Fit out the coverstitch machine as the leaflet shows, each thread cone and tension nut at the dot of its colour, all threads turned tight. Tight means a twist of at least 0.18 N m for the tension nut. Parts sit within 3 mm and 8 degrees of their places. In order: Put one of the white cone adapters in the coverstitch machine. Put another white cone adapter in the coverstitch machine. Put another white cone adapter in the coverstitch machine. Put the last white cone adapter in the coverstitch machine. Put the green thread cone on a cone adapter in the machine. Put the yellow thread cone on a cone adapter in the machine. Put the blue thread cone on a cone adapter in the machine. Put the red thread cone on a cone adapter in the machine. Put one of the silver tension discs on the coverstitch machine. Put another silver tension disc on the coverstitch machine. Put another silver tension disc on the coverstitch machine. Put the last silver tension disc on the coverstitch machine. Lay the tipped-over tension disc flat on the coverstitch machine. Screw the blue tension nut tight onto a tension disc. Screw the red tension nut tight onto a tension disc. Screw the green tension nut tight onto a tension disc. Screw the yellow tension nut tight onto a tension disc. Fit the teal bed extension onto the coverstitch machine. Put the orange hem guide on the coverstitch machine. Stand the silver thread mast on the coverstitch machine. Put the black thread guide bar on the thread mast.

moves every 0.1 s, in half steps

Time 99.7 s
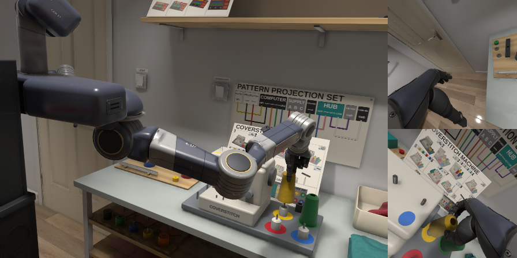C515 R589599488500600501544499590034t515523624i524572625m506571625r490543556l478541551e525568412 L377582567500600500517500401096t515512623i521394624m504394625r487393622l472396602e306550523

R492508490
hold
hold
R498514500
R498532498
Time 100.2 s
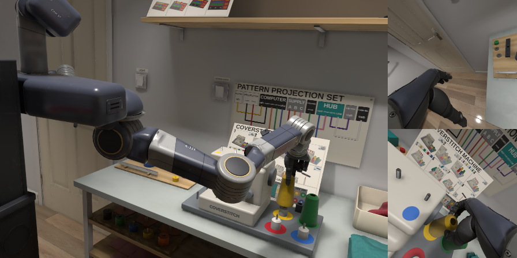C515 R588603487500600501544499590034t515523624i524572625m506571625r490543556l478541551e524570410 L377582567500600500517500401096t515512623i521394624m504394625r487393622l472396602e306550523

R497542497
R497542497e495518497
R498536500
R498526500t500516496i498490498m500493498
R496514499t500506499i499497499m500498499
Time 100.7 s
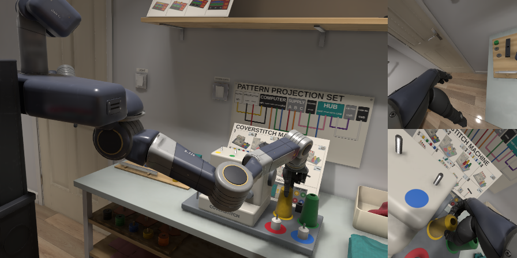C515 R588613486500600501544499590034t515523624i524572625m506571625r490543556l478541551e523576410 L377582567500600500517500401096t515512623i521394624m504394625r487393622l472396602e306550523

R496506499t500499500i500501500m500501500
Rt500498500i501502500m500502500
R498498498t500497500i500503500m500503500
Rt500496500i500504500m500504500
Rt501491500i500508500m500508500r500498503l500499503
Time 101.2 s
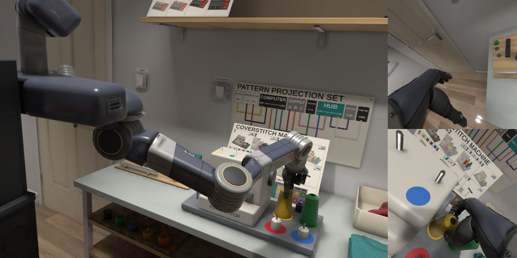C515 R588614486500600501544499590043t514519624i524577625m506576625r490543556l478541551e523576410 L377582567500600500517500401096t515512623i521394624m504394625r487393622l472396602e306550523

Ri500506500r500497504
Rr500499505l501498506
Rt500498500r500499503l501499503
R498494500
R496474499r500500502l500500502
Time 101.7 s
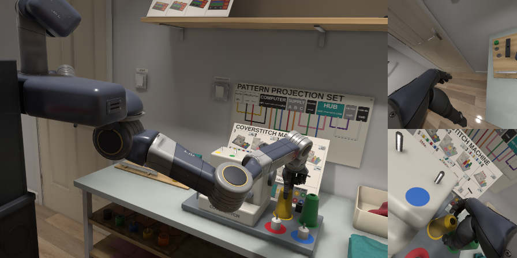C515 R588613486500600501544499590056t515512624i524582625m506582625r490540561l479539556e523576410 L377582567500600500517500401096t515512623i521394624m504394625r487393622l472396602e306550523

R496448501t500501500i500499500r500500502
R493422503
R486406507r500500502l500500502e512446501
R477398513r500500502
R467400519r500500502
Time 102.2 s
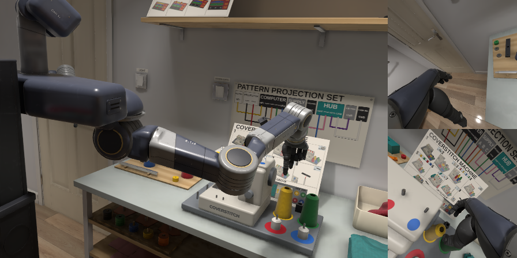C515 R585592488500600501544499590054t515512624i524581625m506582625r490541564l478539559e525565410 L377582567500600500517500401096t515512623i521394624m504394625r487393622l472396602e306550523

R450412530l501500501
R436426537
R423446542e503472505
R414462546e503480507
R410478548500498500500e504484511
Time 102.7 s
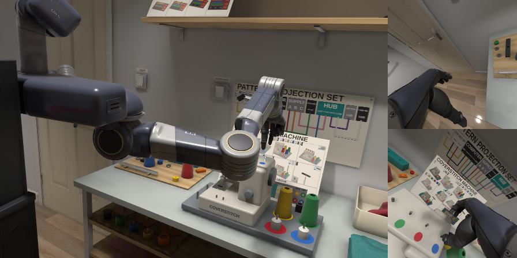C515 R565574501501600501544499590054t515512624i524581625m506582625r490541566l479539560e526557412 L377582567500600500517500401096t515512623i521394624m504394625r487393622l472396602e306550523

R405488549500496500500
R405496549500494502500
R405502549e507494524
R405508551502496500500e506492528
R407510549502494500500e506494536
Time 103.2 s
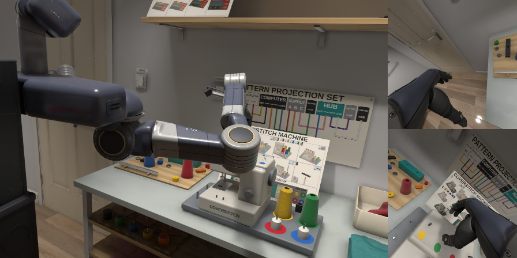C515 R538575515501600501540499592054t515512624i524581625m506582625r490541566l479539560e528554417 L377582567500600500517500401096t515512623i521394624m504394625r487393622l472396602e306550523

R409514551500494500500e506496546
R411516552500494500500e506498555
R410518554500494500500e503496560
R412520556500494500500e500492566
R417520559500494500500e496494575
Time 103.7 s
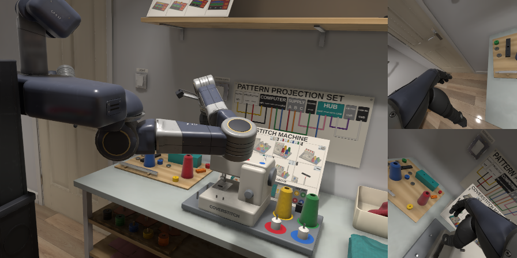C515 R514580530501600500534500594054t515512624i524581625m506582625r490541566l479539560e528553432 L377583567500600500517500401096t515512623i521394624m504394625r487393622l472396602e306550523

R420520564500494502500e493500578
R424524567500492500500e488502581
R427526570502492500500e482502582
R431526573502494500500e476504583
R434526576500494500500e469506585
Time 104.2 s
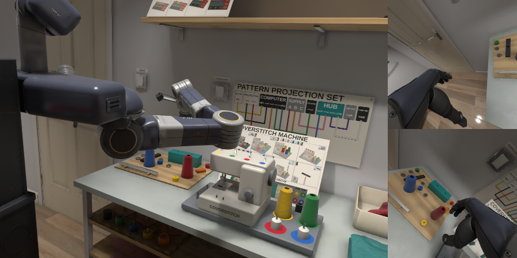C515 R493587551500600500528500596054t515512624i524581625m506582625r490541566l479539560e524553455 L377583567500600500517500401096t515512623i521394624m504394625r487393622l472396602e306549523

R436524578500494500500e460504587
R438524578502496500500e455502584
R438524578502496500500
R436524578502494500500
R434526576502494498500
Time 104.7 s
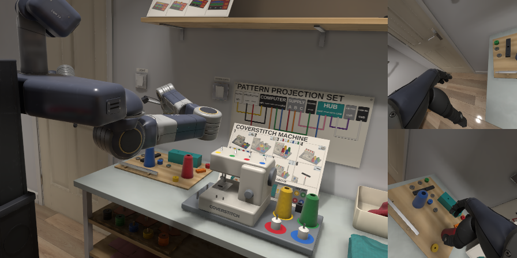C515 R475595573500600500523500597054t515512624i524581625m506582625r490541566l479539560e511554478 L377582567500600500517500401096t515512623i521394624m504394625r487393622l472396602e306550523

R436524576500496498500e429502572
R434524576500496500500
R433526573502496500500
R436532568
R443534561
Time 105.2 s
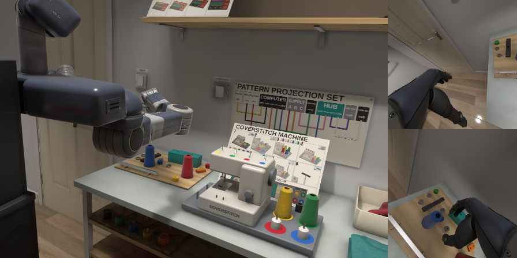C515 R458602592500600499520501598054t515512624i524581625m506582625r490541566l479539560e488557496 L377582567500600500517500401096t515512623i521394624m504394625r487393622l472396602e306550523

R459532544
R476530525
R492518508
hold
hold
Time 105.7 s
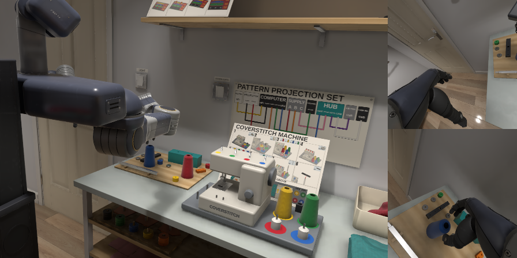C515 R452608600500600500520500598054t515512624i524581625m506582625r490541566l479539560e477559500 L377582567500600500517500401096t515512623i521394624m504394625r487393622l472396602e306550523

hold
hold
hold
R503500497
R505500495
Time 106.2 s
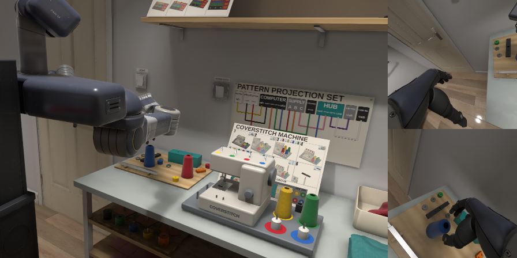C515 R452609600500600500520500598054t515512624i524581625m506582625r490541566l479539560e477559500 L377582567500600500517500401096t515512623i521394624m504394625r487393622l472396602e306550523

hold
hold
hold
R500522498500498500500
R503544497t500504500i500496500m500496500e496514501
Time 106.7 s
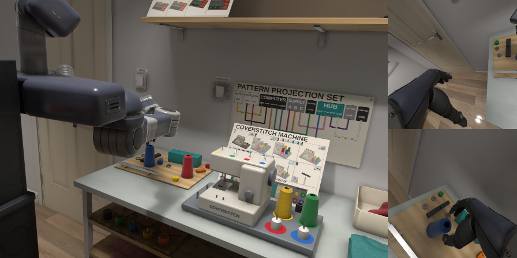C515 R452612599500600500519500598054t515512624i524581625m506582625r490541566l479539560e477561500 L376582567500600500517500401096t515512623i521394624m504394625r487393622l472396602e306550523

R503550497t500512500i500488500m500488500e497518497
R502540498t500512500i500488500
R499524496t500502500i499499500m500499500
Rt500507499i499498500m500499499r500500499l500500499
Rt501517496i499494499m500495498r500500497l500500497
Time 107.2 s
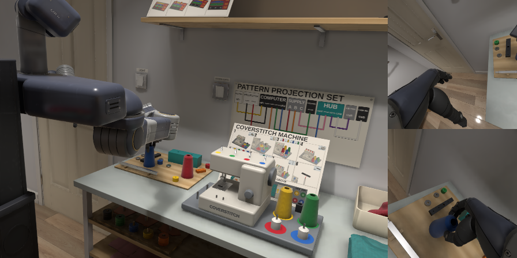C515 R452619599500600500519500598038t515521624i523573625m506574625r490541565l479539559e477564500 L377582567500600500517500401096t515512623i521394624m504394625r487393622l472396602e306550523

Rt502521495i499490498m500490497
Rr500500497
Rt502521495i499487497m500488497r500500497l501501498
Rl501501498
Rr500500497l501501498
R503496497m499490497l500500498
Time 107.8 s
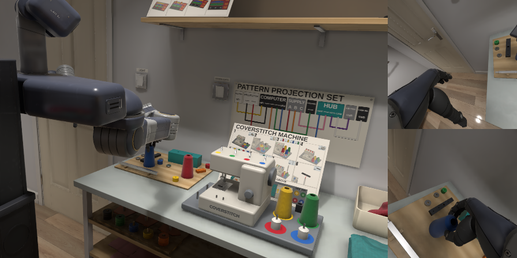C515 R452619599500600500519500598035t515522624i524572625m506572625r490541560l479540555e477564500 L377582567500600500517500401096t515512623i521394624m504394625r487393622l472396602e306550523

R506478491r500501497l500500498
R512454484
R522434466t503522494r500501498l500501498
R536428447
R548432433e578468462
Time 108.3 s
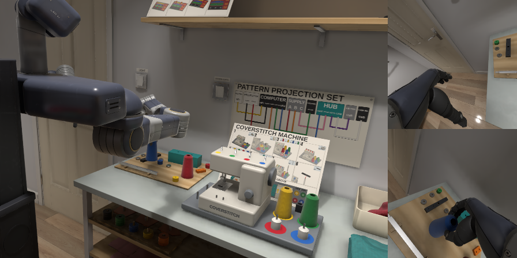C515 R456609594500600500519500598035t515523624i524572625m505572625r490541557l479541552e488559496 L376583567500600500517500401096t515512623i521394624m504394625r487393622l472396602e306550523

R551438427r499501499l500501499
R552444423
R553448419
R553452418
R553454418e557484437
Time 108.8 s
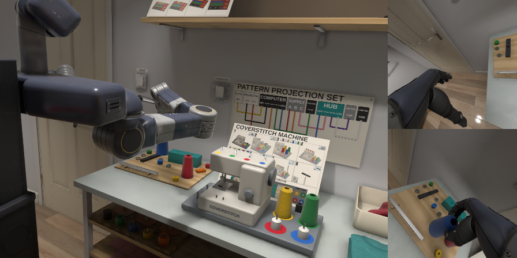C515 R472592572500600501519499598034t515523624i524572625m505572625r490542556l478542551e509554480 L377582567500600500517500401096t515512623i521394624m504394625r487393622l472396602e306550523

R555454418e552480434
R555454418e549484427
R553454418e543488426
R551452419e537486424
R551454419e531488425
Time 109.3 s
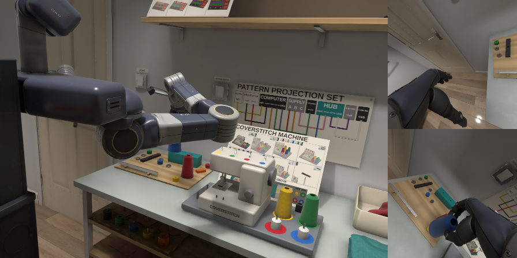C515 R487580550500600501519499598034t515523624i524572625m505572625r490542556l478542551e522549459 L377582567500600500517500401096t515512623i521394624m504394625r487393622l472396602e306550523

R553454418e525490426
R555456418e522494421
R555458418e518500420
R557458420e511498425
R557462420e507502424
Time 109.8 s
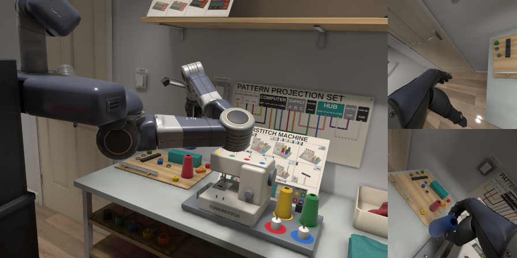C515 R502568527500600500519500598034t515523624i524572625m505572625r490542556l478542551e528548436 L377582567500600500517500401096t515512623i521394624m504394625r487393622l472396602e306550523

R559464421e502504425
R562466422
R566472423
R570476425
R572480426e490512443
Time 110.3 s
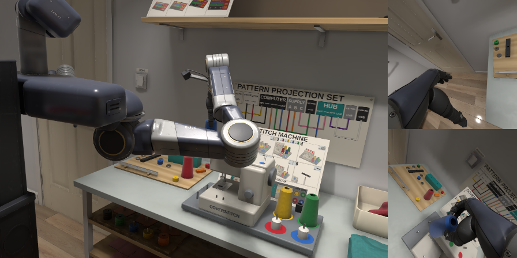C515 R520560506500600500519500598034t515523624i524572625m505571625r490542556l478542551e527552416 L377582567500600500517500401096t515512623i521394624m504394625r487393622l472396602e306550523

R574482426e488510444
R573486428e488512454
R575492431e490512463
R578496433e489510467
R580500434e491508475
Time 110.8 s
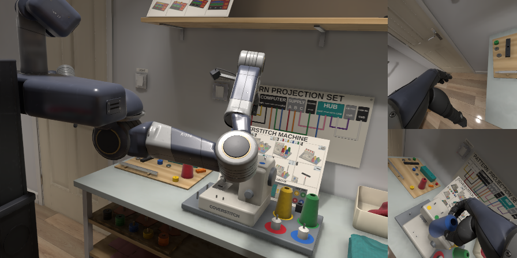C515 R540557488500600500519500598034t515523624i524572625m505571625r490542556l478542551e524555403 L377582567500600500517500401096t515512623i521394624m504394625r487393622l472396602e306550523

R580504434e491510477
R580510436e492508482
R581518438e495502487
R580526442e497502493
R578534445e502508502
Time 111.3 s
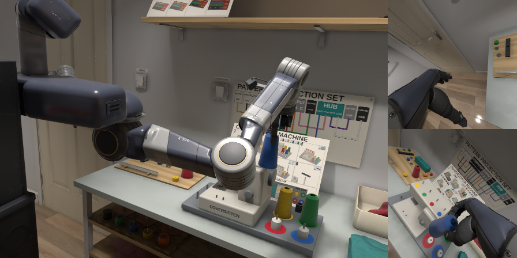C515 R563561471500600500519500598034t515523624i524572625m505571625r490542556l478542551e522557399 L377583567500600500517500401096t515512623i521394624m504394625r487393622l472396602e306550523

R575542449e501510504
R572556454e503512507
R568564460i497487497m501491498r500501499e504514511
R561572466e503520513
R551578472e501524513
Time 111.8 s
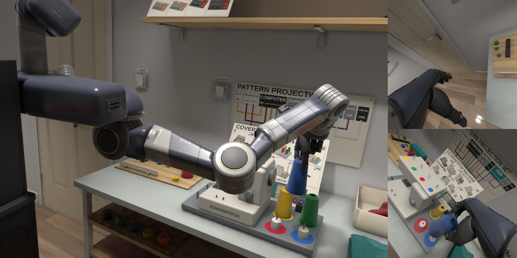C515 R586579457499600500519500598035t515523624i523572625m506572625r490543556l478542551e523561401 L377582567500600500517500401096t515512623i521394624m504394625r487393622l472396602e306550523

R540584478e501530513
R528582486e501532513
R516568491e496530507
R505548495e497524503
R498522498e498512500
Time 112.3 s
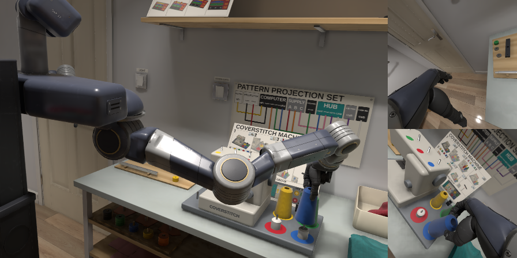C515 R593599454500600500519500598035t515523624i523572625m506572625r490543556l478542551e522569403 L377582567500600500517500401096t515512623i521394624m504394625r487393622l472396602e306550523

R496502499
hold
hold
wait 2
R496496499
R494496501
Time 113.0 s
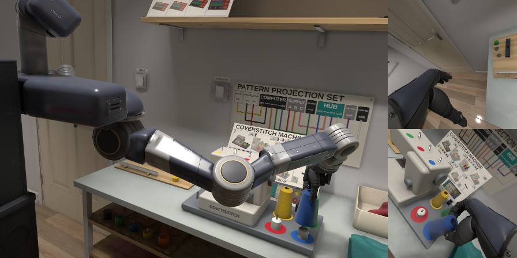C515 R593600454500600500519500598035t515523624i523572625m506572625r490543556l478542551e522569403 L377582567500600500517500401096t515512623i521394624m504394625r487393622l472396602e306550523

hold
hold
hold
R502514498
R506534499
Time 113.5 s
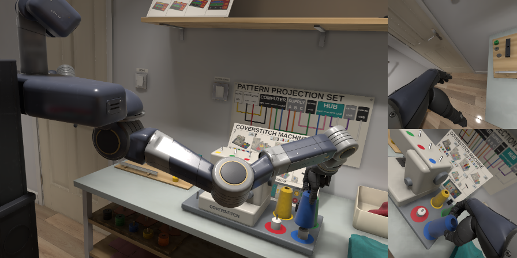C515 R594602454500600500519500598035t515523624i523572625m506572625r490543556l478542551e522570403 L377582567500600500517500401096t515512623i521394624m504394625r487393622l472396602e306550523

R504544501
R500546500
R498540500
R496530499t502516496i499491498m500493498
R496516499t501506499i500497499m500498499
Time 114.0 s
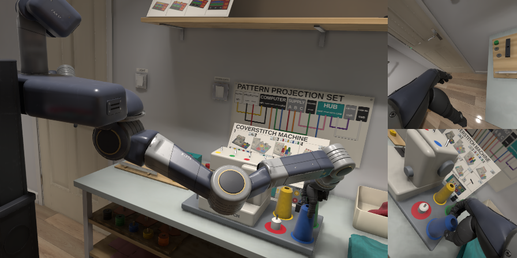C515 R594613454500600500519500598035t515523624i523572625m506572625r490543556l478542551e521576405 L377582567500600500517500401096t515512623i521394624m504394625r487393622l472396602e306550523

R498504498t500499500i500501500m500501500
R498500498t500498500i500502500m500502500
Rt500497500i499503500m500503500
Rt500496500i500504500m500504500
Rt500491500i500507500m500508500r500498504l501498503
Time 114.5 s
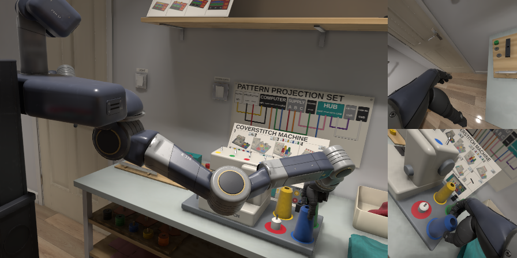C515 R594614454500600500519500598044t515518624i523577625m506576625r490543556l478542551e521576405 L377582567500600500517500401096t515512623i521394624m504394625r487393622l472396602e306550523

Rt500493500l500499502
Rr500498507l501498505
Rl500499503
R496494499
R497478503500502500500r500500502l500500502
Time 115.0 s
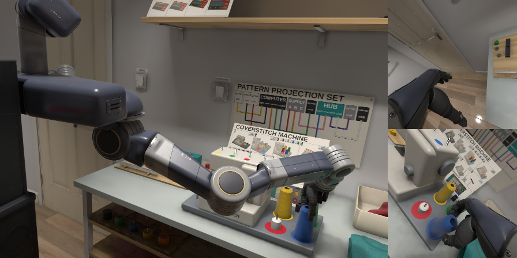C515 R594613454500600500520500598055t515512624i524581625m506582625r490540563l478540556e521576405 L377582567500600500517500401096t515512623i521394624m504394625r487393622l472396602e306550523

R498460508r500500502
R498454518500502500500r500500502
R500456529500504500500r500500502l500500502e510474510
R501458551500506500500e514472521
R504458577500508500500
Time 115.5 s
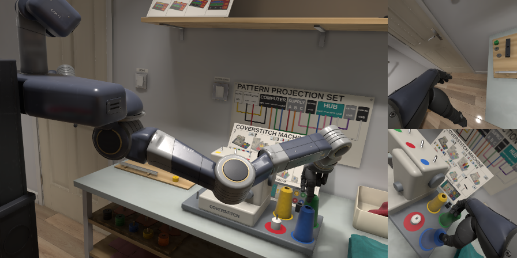C515 R595602464500600500524500597055t515512624i523581625m506582625r490540566l478540559e524570407 L377582567500600500517500401096t515512623i521394624m504394625r487393622l472396602e306550523

R504466593500510500500l501500501
R502474603500512498500
R501482605500514498500
R499488604500514500500e510480566
R497492606500514500500e505480569
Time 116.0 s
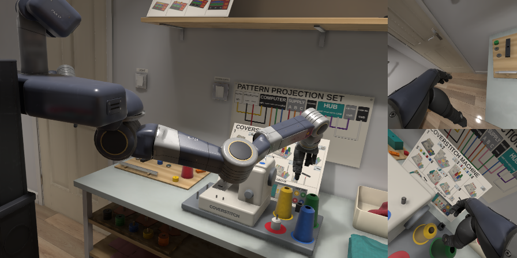C515 R596597493499600499535501593055t515512624i523581625m506582625r490540566l479540559e528565424 L377582567500600500517500401096t515512623i521394624m504394625r487393622l472396602e306550523

R493492605502516498500e503484568
R485494605502516498500e499486567
R477496603500516498500
R462498598500514498500
R447500591500514498500
